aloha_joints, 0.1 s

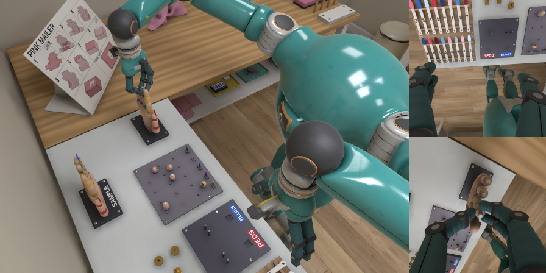R joints 119 81 -81 96 -74 99 8, 505 -315 200, -7 -7 -100, -83 -55 9, 5, tips 0 -11 144, 12 10 146, -12 13 146. L joints 127 87 -67 112 -61 107 -30, 411 255 302, 0 0 -100, 0 -100 0, 126, tips 0 75 145, 12 -74 147, -12 -74 147. Torso joints 400. Base. Camera 641 397 851, -28 -55 -79, -90 44 1
[2.212, 1.510, -1.171, 1.963, -1.067, 1.863, -0.521, 1.00, 0.000, 0.075, 0.145, 0.012, -0.074, 0.147, -0.012, -0.074, 0.147, 2.084, 1.421, -1.422, 1.678, -1.296, 1.724, 0.135, 0.04, 0.000, -0.011, 0.144, 0.012, 0.010, 0.146, -0.012, 0.013, 0.146, 0.400, 0.000, 0.000, 0.000]

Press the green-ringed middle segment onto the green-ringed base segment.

[2.211, 1.506, -1.172, 1.958, -1.069, 1.864, -0.522, 1.00, 0.000, 0.075, 0.145, 0.012, -0.074, 0.147, -0.012, -0.074, 0.147, 2.060, 1.419, -1.427, 1.686, -1.308, 1.699, 0.136, 0.00, 0.000, 0.013, 0.131, 0.012, -0.009, 0.136, -0.012, -0.009, 0.135, 0.400, 0.000, 0.000, 0.000]
